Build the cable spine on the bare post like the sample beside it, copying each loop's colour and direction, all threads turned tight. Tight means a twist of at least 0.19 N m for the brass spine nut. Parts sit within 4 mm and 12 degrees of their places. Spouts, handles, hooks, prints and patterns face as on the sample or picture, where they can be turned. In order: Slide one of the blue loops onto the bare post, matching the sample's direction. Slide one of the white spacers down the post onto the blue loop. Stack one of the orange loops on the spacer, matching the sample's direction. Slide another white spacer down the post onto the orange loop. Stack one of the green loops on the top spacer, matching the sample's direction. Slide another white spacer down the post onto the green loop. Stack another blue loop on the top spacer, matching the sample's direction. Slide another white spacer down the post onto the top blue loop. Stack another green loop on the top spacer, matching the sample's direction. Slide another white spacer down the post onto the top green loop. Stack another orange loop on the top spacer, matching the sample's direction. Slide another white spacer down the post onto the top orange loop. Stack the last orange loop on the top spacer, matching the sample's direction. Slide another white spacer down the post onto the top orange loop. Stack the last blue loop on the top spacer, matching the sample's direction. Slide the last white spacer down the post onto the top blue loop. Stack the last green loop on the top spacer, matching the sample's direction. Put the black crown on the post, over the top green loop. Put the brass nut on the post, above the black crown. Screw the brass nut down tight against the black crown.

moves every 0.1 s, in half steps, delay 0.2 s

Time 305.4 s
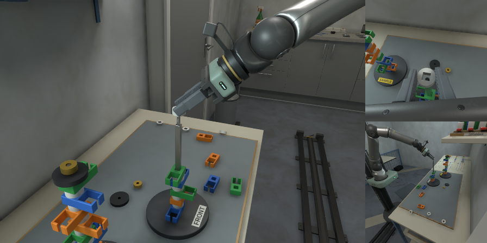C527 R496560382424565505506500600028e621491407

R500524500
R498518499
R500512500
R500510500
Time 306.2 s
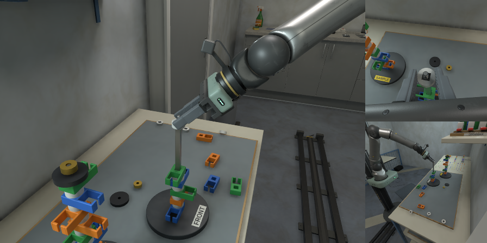C527 R495567382424565505506500600028e618492406

R500514500
R500532500
R500556500
R500574500
R500582500e465522496
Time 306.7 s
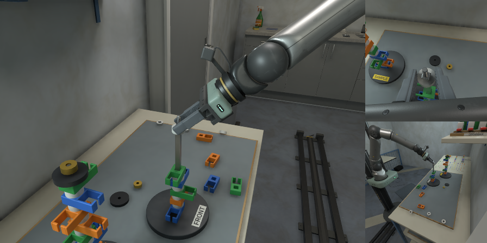C527 R495572382424565505506500600028e617493405

R500584500
R500572500
R500556500
R502536501
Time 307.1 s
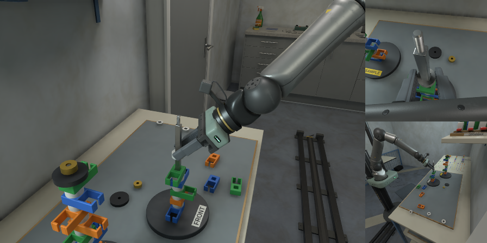C527 R495590382424565505506500600028e610498404

R500520500
hold
R500502500
hold
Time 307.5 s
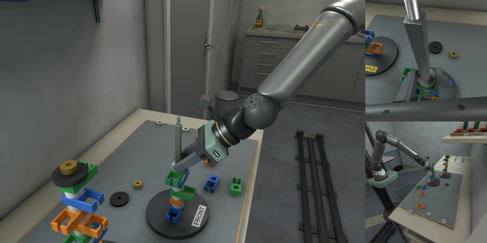C527 R495597382424565505506500600028e605502406

hold
R500500500498500499520
hold
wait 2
R507494499
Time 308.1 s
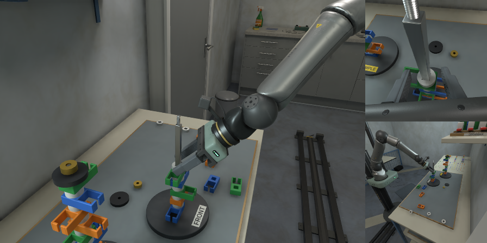C527 R495597382425566504506501600048e605502407

R519484499
R530478508
R536480525501502498500
R539494549
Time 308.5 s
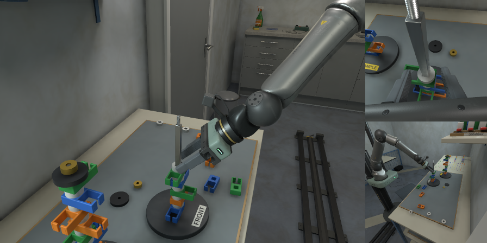C527 R498595382425565504506501600048e607500406

R536510578500504496500
R530524597498508495500
R525532602498508495500
R522534604500506496500
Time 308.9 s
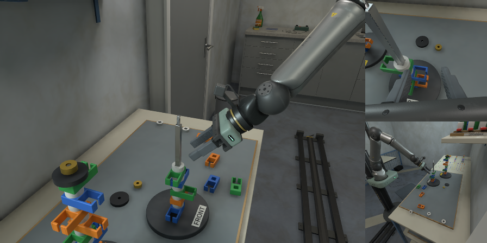C527 R506595396426567507509500600048e614496410

R522532604500506496500
R523532602498506495500e509512544
R523534602498508495500
R521532601498508495500
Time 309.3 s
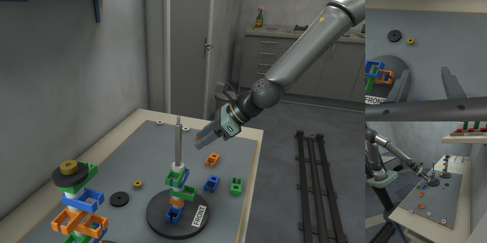C527 R511602419429570510514500599048e617498422

R523532602498506495500
R523532602500506496500
R523534602500508496500
R520532603500508496500
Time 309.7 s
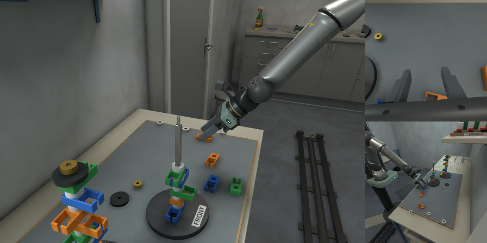C527 R516609441433573513519501598048e619502432

R521532601498506495500
R522534600498506495500
R520536594500506496500
R517536576499506497500
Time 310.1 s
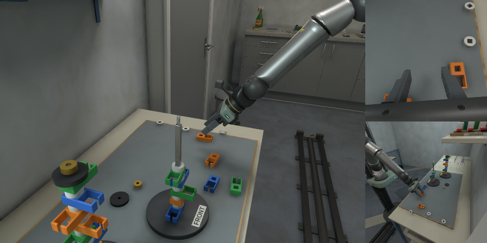C527 R520616464436575516524500597048e620507442

R510532547
R505522524
hold
R500502500
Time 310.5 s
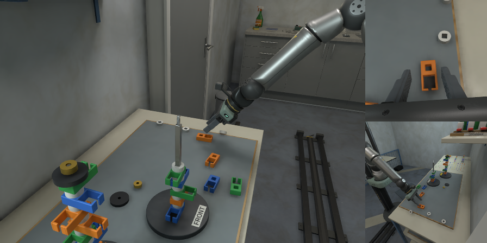C527 R523624478438577517527500596048e621514450

hold
hold
R490510501
R479522504501502498500
R473538508
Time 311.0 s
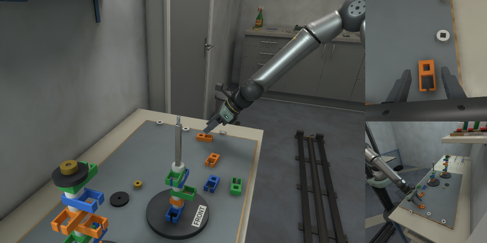C527 R523624478438577517527500596048e621515451

R474546506e468540512
R484540505
R493524501
R502510501
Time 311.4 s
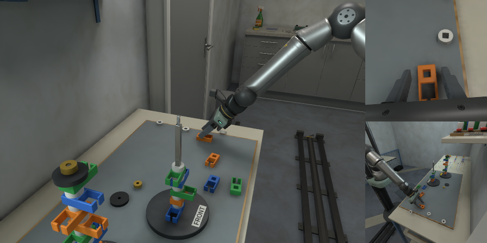C527 R518632480439577518528500596048e614521452

hold
hold
hold
R500500500500500500460
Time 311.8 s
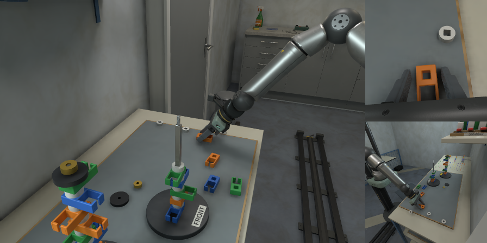C527 R517635480439577518528500596048e614524454

R500500500500500500460
R500500500500500500460
R500500500500500500490
R500498500500500500490
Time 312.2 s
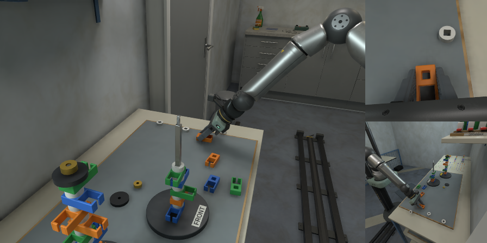C527 R518635480439577518528500596031e614524454

R500486500500500500490
R499470497
R496444482501500503500
R494424467501502507500
R490414453503502511500
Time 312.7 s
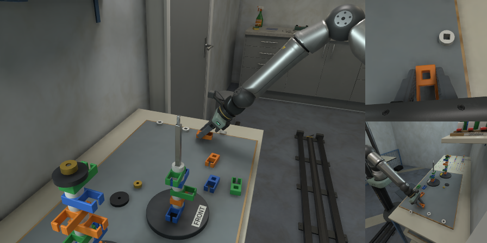C527 R517631479438577518528500596032e614522452

R486412444503500511500e525446459
R483414440503500511500e522448453
R484416436503500511500e520452452
R484418434503500511500e520452449
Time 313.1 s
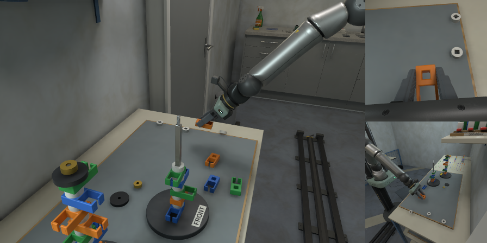C527 R515612468433571520529500596032e619510444

R484418431503500511500
R482422430504502509500
R483426428503502506500
R483428424502502505500
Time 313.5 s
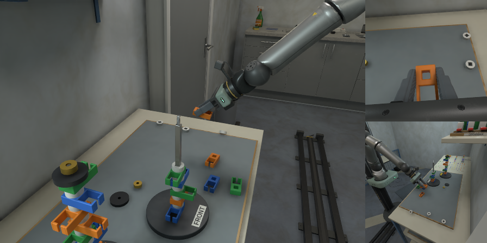C527 R512593454427565522530500596032e624499433

R481432423
R480438425501500503500
R480444425
R483448424500502500500
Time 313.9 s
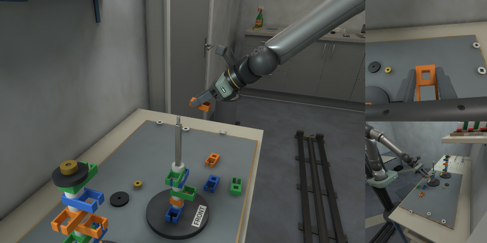C527 R508578437425562524530500595032e625491414

R481448416499502497500
R480454409498502495500
R480460406496502491500
R477468402495500488500
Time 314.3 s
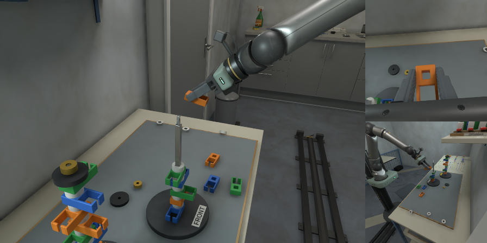C527 R504566419426563525531500595032e627488403

R477476402495500488500
R477484402494502485500
R478490405493502484500
R482496426493500487500
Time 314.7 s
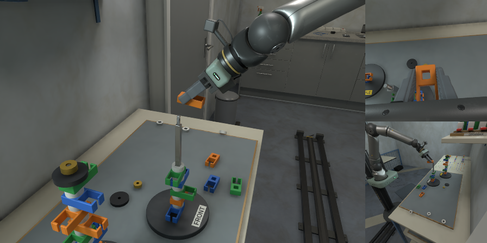C527 R499560397432570523532500595032e624489400

R487500449496500491500
R494500474498500495500
R497500489
hold
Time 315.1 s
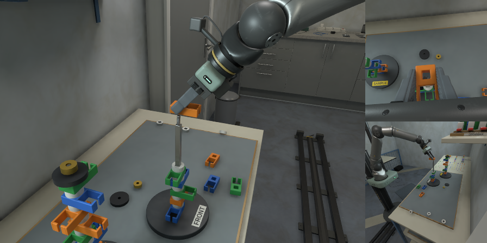C527 R496559383439577521533501594032e616493398

hold
hold
R501510503500502500500
R503520504501502498500
R502528501
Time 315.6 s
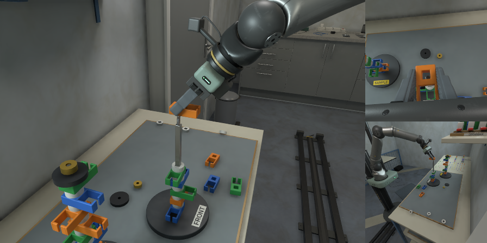C527 R496559382439577521533500594032e615493397

R500528500e492506507
R500524500
R500518500
R500514500
